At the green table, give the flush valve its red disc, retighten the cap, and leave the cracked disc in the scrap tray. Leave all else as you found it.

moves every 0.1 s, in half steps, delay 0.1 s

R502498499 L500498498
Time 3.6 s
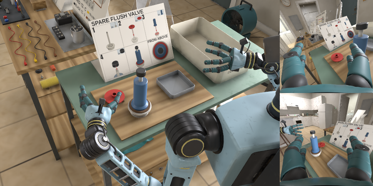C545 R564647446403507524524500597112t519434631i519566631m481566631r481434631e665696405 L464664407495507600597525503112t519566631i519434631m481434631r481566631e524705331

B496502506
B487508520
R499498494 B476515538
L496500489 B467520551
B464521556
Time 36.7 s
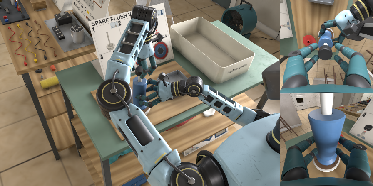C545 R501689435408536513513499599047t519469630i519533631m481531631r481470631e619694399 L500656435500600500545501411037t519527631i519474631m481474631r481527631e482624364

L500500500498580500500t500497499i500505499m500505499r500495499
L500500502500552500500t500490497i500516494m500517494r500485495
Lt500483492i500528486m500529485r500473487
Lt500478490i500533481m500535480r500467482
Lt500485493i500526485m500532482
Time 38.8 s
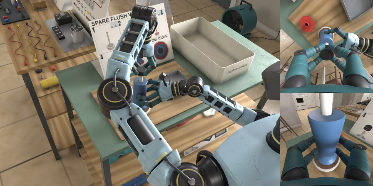C545 R502689435407536513513499599047t519469630i519532631m481531631r481470631e619694399 L500656435500600500599500512006t519512626i519490627m481484629r481517629e482622364

L502498500500366500500
L502498499500366500500
L502498499500366500500
L502498500500368500500
L502498500500378500500
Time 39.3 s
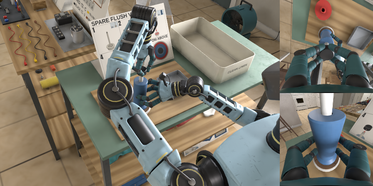C545 R502689435407536513513499599047t519469630i519533631m481531631r481470631e619694399 L500656435500600500557500582006t519512626i519490627m481484629r481517629e482622364

L502498500500390500500t500491496r500473486
L502498500500410500500
L502500500500430500500
L501498502500456500500
L501494502
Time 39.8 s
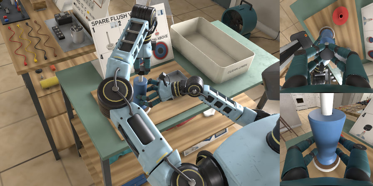C545 R502689435407536513513499599047t519469630i519533631m481531631r481470631e619694399 L500656435500600500487500599006t520511626i519490627m481485629r481517629e482621364

L503490503
L504488501
L504490501
Lt499494498i500516492m500522489r500476489
Lt499499500i500510495m500516493r500483493
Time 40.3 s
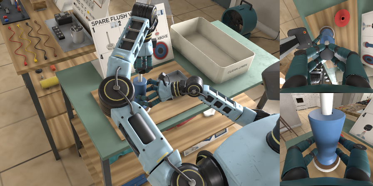C545 R501689435408536513513499599047t519469630i519533631m481531631r481470630e619694399 L500654435500600500478500597005t520511626i519490627m481485629r481518629e483620364

hold
Lt499498499
hold
Lt499496499r500481492
Li500511495m500517493
L497502503t499495498m500518492r500480491
Lm500517492r500480492
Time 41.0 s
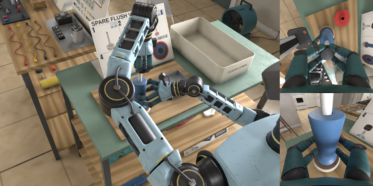C545 R501689435408536513513499599047t519469630i519533631m481531631r481470630e619694400 L500653435500600500477500597007t519513627i519490627m481485629r481519629e483620364

Lr500481492
hold
R500522500498500500500
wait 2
L494488499500502500500
L485476492500506500500
L464478479500516500500
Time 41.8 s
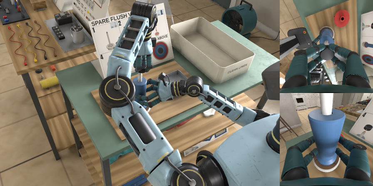C545 R501689435408536513513499599047t519469630i519533631m481531631r481470630e619694399 L500653435500600500478500598007t519513627i519490627m481485629r481519629e483620364

L443492464500526500500
L427512452500536500500i500512494m500518491r500479491
R500520500 L418530446500542500500
R500506500 L420546446498546500500t500493497i500516492m500522489r500476489
R500490500 L424560449498548500500t500490495i500519489m500525486r500472486
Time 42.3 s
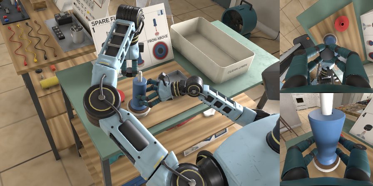C545 R501689435408536513513499599047t519469630i519533631m481531631r481470631e619694400 L485654426500600501503499600007t519513627i519490627m481485629r481519629e472622354

R500466500e489494504 L433572453498548500500t500488494i500522487m500528484r500469483e448532441
R502440500e484488508 L441582453500548500500
R502414499 L449592455500548500500t499489495
R503402495 L455600457500548500500
R503398497 L460610462500548500500
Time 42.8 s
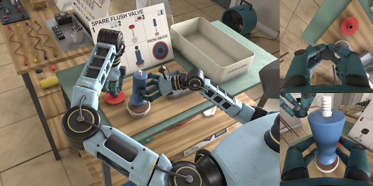C545 R501680435408537513513500599047t519469630i519533631m481531631r481470631e617692401 L473670417500600500534500594004t520512626i519491626m481486628r481518629e464628344

R502398499 L465618465500548500500
R502398499e468460530 L468626468500546500500
R502396499e467458527 L474628469500544500500
R502396499e465454527 L480626473500542500500
R502396499e466450529 L483618476500538500500
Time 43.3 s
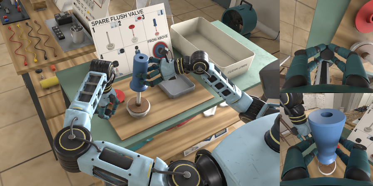C545 R501659435408537512513500599047t519469630i519533631m481531631r481471631e611684407 L466695411500600500563500578004t519512626i519491626m481486628r481519629e459638335

R502396499e466446529 L490598483502526500500
R506398499e469444528 L494574488502514500500
R521410505e484452525 L501550496
R542426514t500527491m500464484r500536484e501464523 L503532497t499492497i500517490m500524487r500473486
R572448525e528484521 L502518499t499497499i500510495m500516492r500480491
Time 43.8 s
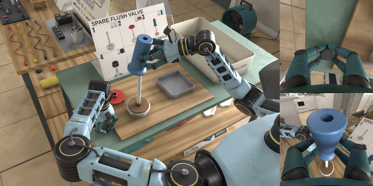C545 R504637436408537512513500599047t519469630i519533631m481527630r481473630e605672414 L464714408501600500574500568005t519512626i519491626m481486628r481519629e458645333

R600466538e551500520 Lt499500501i500505498m500511495r500485494
R619478544e565508519 Lt499502502i500501500m500507498r500489497
R628484549500498500500e572510517 Lt499507503i500492503m500498501r500498500
R630484551e572508515 L502500499t499511504i500487504m500492503r500505502
R628484549e571504513 Lt499513503i500484504m500489502r500507502
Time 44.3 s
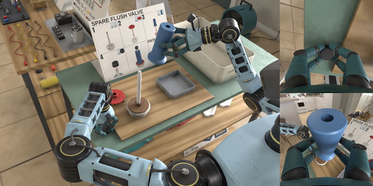C545 R526632445408536512513500599047t519469630i519533631m481527630r481473630e618673418 L464714408501600500574499568018t519518630i519485629m481482630r481520630e458645333

R626486548e568502510 Lt500511502i500485503m500488502r500509502
R621486545e564498507 Lt500505500i500492501m500493500r500506500
R600488538e550496506 L502498499r500503500
R574492528 Li500498500m500500499r500503500
R543496516 Lt500499500i500500499m500501500
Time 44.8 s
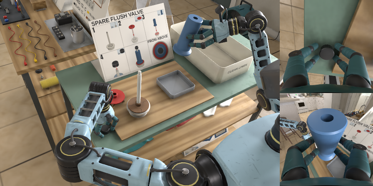C545 R547629453408536512513500599047t519469630i519533631m481527630r481473630e628673419 L464715408500600500574500568039t518528631i519472631m481472631r481525631e458645333

Lr500504500
Li500501500
hold
Lr500505501
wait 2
Lr500506501
R504500499
hold
Lr500506501
Lr500507501
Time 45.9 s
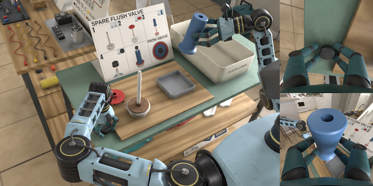C545 R551629455408537512513500599047t519469630i519533631m481527630r481473630e631673420 L464715408500600500574500568038t518527631i519473631m481473631r481526631e458645333

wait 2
L504480501t500501500m500499500r500508501
L504460501502502500500i500499500r500509501
L508450502508506502500
L510452500514512503500r500504500
L512464503523520505500r500497500
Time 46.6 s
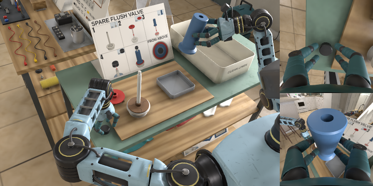C545 R551629455408537512513500599047t519469630i519533631m481527630r481473630e631673420 L465708409500600504576498565039t518528631i519472631m481472631r481534632e457643331

L515474506529526507500r500495500
L517484506535528508500
R502498499 L519490507537528509500t500501500m500499500r500497499
L519494507537528511500
L521496507536530513500
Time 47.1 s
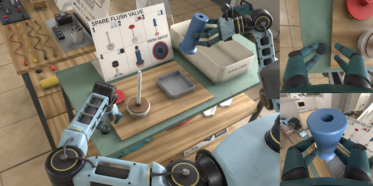C545 R551629455408537512513500599047t519469630i519533631m481527630r481473630e631673420 L467705411496597525586490550040t518528631i519472631m481472631r481529631e456643323

L525494508536528515500
L531492509538528515500
L537488511538528513500
L542486512538528513500i500499500
L550482514538528513500
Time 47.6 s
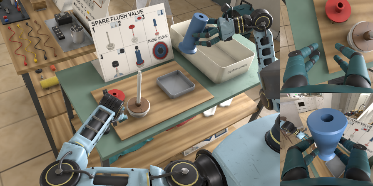C545 R551629455408537512513500599047t519469630i519533631m481527630r481473630e631673420 L474703414494585552596490526041t518529631i519472631m481472631r481528631e455644313

L558478516538526513500
L568472518538526513500
L575466520540526513500e500504498
L581462521540524513500
L583460522538522511500
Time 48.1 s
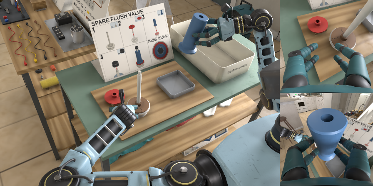C545 R551629455408537512513500599047t519469630i519533631m481527630r481473630e631673420 L485698418498569572600495508041t518529631i519471631m481472631r481528631e455645310

L572466519531518507500
L556472515523514505500
L535482508516508504500
L518490504508504502500
hold
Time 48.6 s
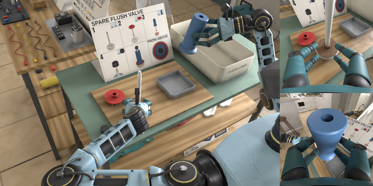C545 R551629455408537512513500599047t519469630i519533631m481527630r481473630e631673420 L497691422502555583600500497041t518529631i519471631m481472631r481528631e455647313

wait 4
L503498497
L503498495
hold
hold
hold
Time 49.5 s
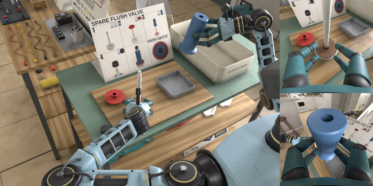C545 R551629455408537512513500599047t519469630i519533631m481527630r481473630e631673420 L498691422503555584600500497041t518529631i519471631m481472631r481528631e455647313

L502508517
L502518535i500501500
L504526554
L504530563t500499500m500501500
Rt499527491i500457481m500465485r500535485 L505528559t500496499i500506499m500506499r500494499
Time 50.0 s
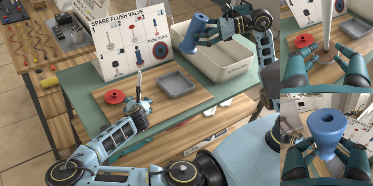C545 R551629455408537512513500599047t519469630i519533631m481527630r481473630e631673420 L498694428503555584600500497041t518529631i519472631m481472631r481528631e456649318

L504522546t500497500i500502500m500503500r500497500e511510550
L503514531t500497499i500506499m500505499r500495499
L502508519t500501500i500500501m500500501r500501500
Lt500500501i500499500m500499500
Lt500501501r500501501
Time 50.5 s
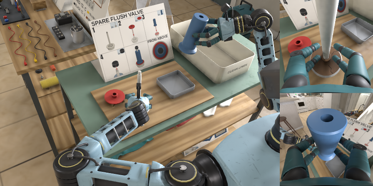C545 R551629455408537512513500599047t519469630i519533631m481528630r481473630e631673420 L499698436503555584600500497034t518526630i519476631m481476631r481525630e458651327

Lm500499500
Lt500494500i500505500m500505500r500496501
Li500505500m500504500
Lt500494500m500505500r500495500
Lt500496500i500505500m500505500r500495500
Lt500498499i500503499m500502499r500497499
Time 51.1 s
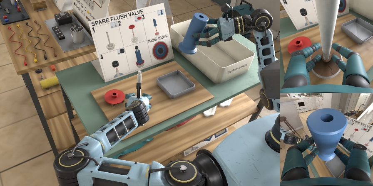C545 R551629455408537512513500599047t519469630i519533631m481528630r481473630e631673420 L499699437503555584600500497025t518520631i519479631m481479631r481522631e458652327

Lt500495498i500507498m500507498r500492498
Lt500493497i500511496m500512496r500488496
Lt500493497i500511496m500513496r500487495
hold
Lt500498500i500503499r500488496
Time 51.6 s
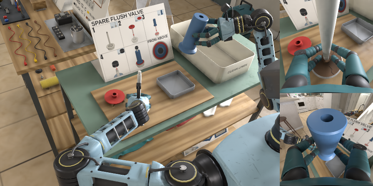C545 R551629455408537512513500599047t519469630i519533631m481528630r481473630e631673420 L499699437503555584600500497004t518511628i519491627m481480631r481519631e458652327

hold
Lm500511496
Lt500507503i500491505m500502501r500498501
L500490498i500491504
L500476498m500503501
L500452498500498500500m500504500r500496500
L502430499500496500500m500505499r500495499
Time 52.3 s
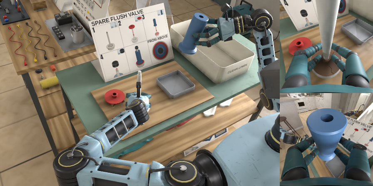C545 R551629455408537512513500599047t519469630i519533631m481528630r481473630e631673420 L498695437502555584600500497018t518518631i519483631m481480632r481521632e457650327

L502412499500494500500m500505499
L502402499500492500500m500506498r500494498
L500396500500492500500
L502394499500490500500m500507498r500493498e498454510
L502392499500490500500e501454513
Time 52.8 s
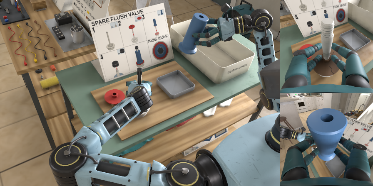C545 R551629455408537512513500599047t519469630i519533631m481528630r481473630e631673420 L498678437499555584600500502019t518518631i519483631m481480632r481520632e457645327

L502392499500490500500m500507498r500492497
L502392499500492500500
L500392498500492500500m500508497r500491497
L501396502500492500500
L500402510m500509497r500491497
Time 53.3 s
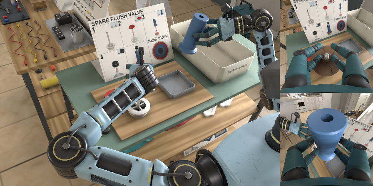C545 R551629455408537512513500599047t519469630i519533631m481528630r481473630e631673420 L498656437493555583600500508019t518518631i519483631m481480632r481520632e457636329

L497422532
L493450566500504500500m500509497r500490497
L493480599500510500500m500510497
L498504621500516500500r500489496e537500580
L511526628502520500500e544506584
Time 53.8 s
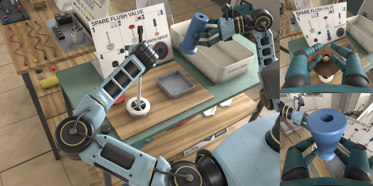C545 R551629455408537512513500599047t519469630i519533631m481528630r481473630e631673420 L497644449495556583600499507019t518518631i519483631m481481632r481520632e460631338

L526544625502522500500m500511496
L544560611501524502500r500489496
L560574594502524500500m500512496r500488496
L575588573504524501500
L586596553504522501500r500487496
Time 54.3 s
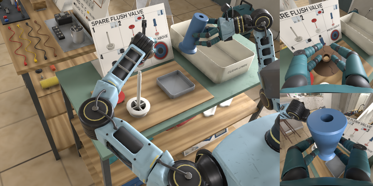C545 R551629455408537512513500599047t519469630i519533631m481528630r481473630e631673420 L505655473508557582600499490019t518518631i519483631m481481631r481520631e471634356

L593600534504520501500m500512496
L596604519502520500500m500513496
L601604505502518499500r500486495
L602604495502516499500
L601602489502516499500
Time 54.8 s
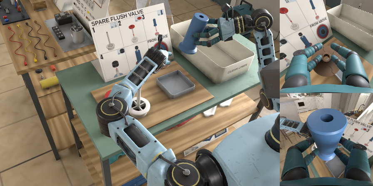C545 R551629455408537512513500599047t519469630i519533631m481528630r481473630e631673420 L524676480520556581597500477019t518518631i519483631m481481631r481519631e480643365

L598598484502514500500m500514496r500485495
L587586481502512500500
L568566481502510500500
L546542486m500515495r500484495
L525522489
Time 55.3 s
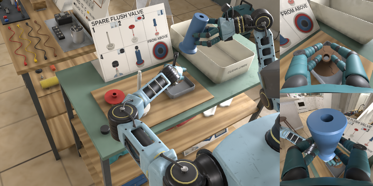C545 R552629455408537512513500599047t519469630i519533631m481528630r481473630e631673420 L542693477526555579595500468019t518518631i519483631m481481632r481519631e487653368

hold
Lr500484494
Lm500516494r500483494
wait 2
Lm500517494
Lr500482494
L497498495r500482493
hold
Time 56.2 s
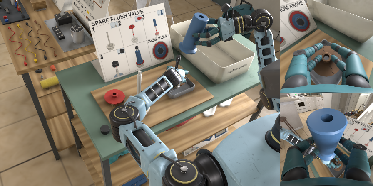C545 R551629455408537512513500599047t519469630i519533631m481528630r481473630e631673420 L544695477527555579595500467019t518518631i519483631m481481632r481519632e488655369

Lm500518493
Lr500481493
L500498498
Lr500481492
L500500498m500519493
L501518496r500480492
L501536496
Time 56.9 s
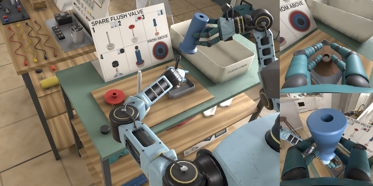C545 R551629455408537512513500599047t519469630i519533631m481528630r481473630e631673420 L544695477527555579595500467019t518518631i519483631m481481631r481519631e488655369

L501548496m500519492
L501548496i500499500r500481492
L499540496
L501528496t500503500i500496500m500516493r500483492
L501516496r500484492
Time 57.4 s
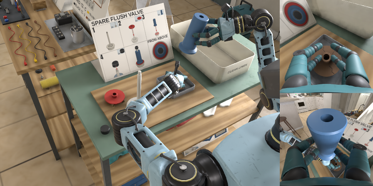C545 R551629455408537512513500599047t519469630i519533631m481528630r481473630e631673420 L544704477527555579595500467019t518518631i519482631m481481631r481519631e490660368

Lm500515493
hold
Lt500503500i500497500m500512494r500487494
Lt500503500m500511495r500488495
Lm500510495r500489495
Lm500510496r500490496
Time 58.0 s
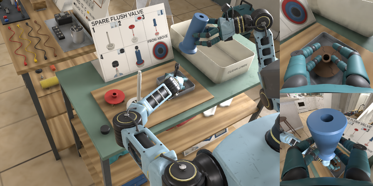C545 R551629455408537512513500599047t519469630i519533631m481528630r481473630e631673420 L544706476527555579595500467030t518523631i519477631m481481630r481519630e490661368

Lt500503500i500496500m500506497r500494497
Li500497500m500505498r500495498
Lm500504499r500496498
Lm500503499r500497499
L499500498m500502500r500498499
Lm500501500r500499500
Lm500499501r500501500
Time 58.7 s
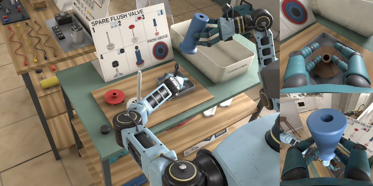C545 R551629455408537512513500599047t519469630i519533631m481528630r481473630e631673420 L544706477527555579595500467036t518526631i519474631m481480629r481520629e490661368

Lm500498501r500501501
Lm500498501r500502501
Lm500497501r500503501
Lm500496501r500504501
L499488494t500501500i500499500m500495501r500505501
L498470491
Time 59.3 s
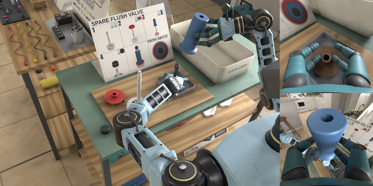C545 R551629455408537512513500599047t519469630i519533631m481528630r481473630e631673420 L544706477527555579595500467036t518526631i519474631m481476631r481523630e491661368

L492442490498500500500t500503500i500497500m500496500r500504500
L483414492496500499500r500503500
L461398499492498500500
Rt500527490i499457480m499465486r499535485 L438394510485496501500
L416400515482496500500
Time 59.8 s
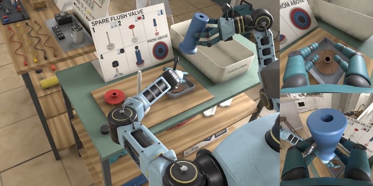C545 R551629455408536512513500599047t519469630i519533631m481528630r481473630e631673420 L541695476527556578595500468042t518529631i519471631m481471631r481528631e486654368

L401408518480496497500
Rt499527491i499458481m499465486r499535485 L390422513482500498500
L380436505484504496500
L375464491493510494500
L374494477502518492500
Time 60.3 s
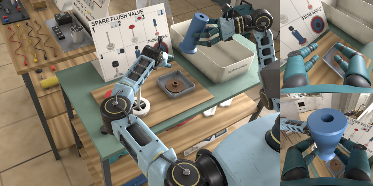C545 R551629455408536512513500599047t519469630i519533631m481528630r481474630e631673420 L521677479526565571595495470042t518529631i519471631m481471631r481529631e482643367

L378526461510522492500
L384550450516524492500
L391560439518524494500
L395560430517522496500
L397554422516518500500
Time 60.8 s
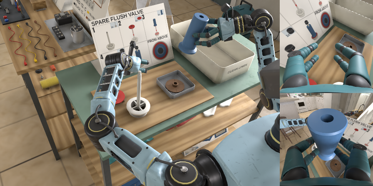C545 R551629455408537512513500599047t519469630i519533631m481528630r481474630e631673420 L496682471540560570589492456042t518529631i519471631m481471631r481529631e472651356

L398546417514514501500
L401538413509510504500
L408530413507508506500
L420522422504506507500
L438516438
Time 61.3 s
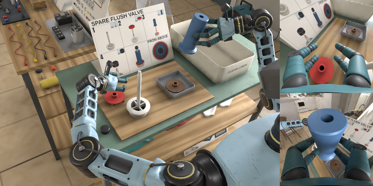C545 R551629455408537512513500599047t519469630i519533631m481528630r481474630e631673420 L474692453546554571584498446042t518529631i519471631m481471631r481529631e463660337

L463510458501502504500
L481504477
L494500490
hold
hold
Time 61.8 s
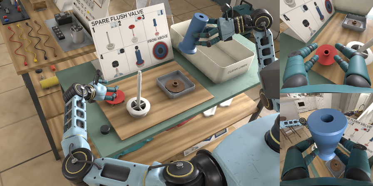C545 R551629455408537512513500599047t519469630i519533631m481528630r481474630e631673420 L467693446546554571584500445042t518529631i519471631m481471631r481529631e462660333

hold
hold
hold
L504498499
L506498499
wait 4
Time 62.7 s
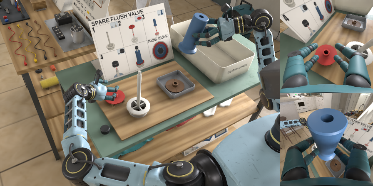C545 R551629455408537512513500599047t519469630i519533631m481528630r481474630e631673420 L467693446546554570584500445042t518529631i519471631m481471631r481529631e462660333

L507516506t500499500
Ri499457481m499465486r499534486 L511534513i500501500m500502500r500499500
Ri499457481m499465486r499534486 L516550520m500501500
Ri499457481m499465486r499534486 L517554524t500499500
Ri499458481m499465486r499534486 L521544525i500501500m500501500r500499500
Ri499458481m499465486r499534486 L521530525
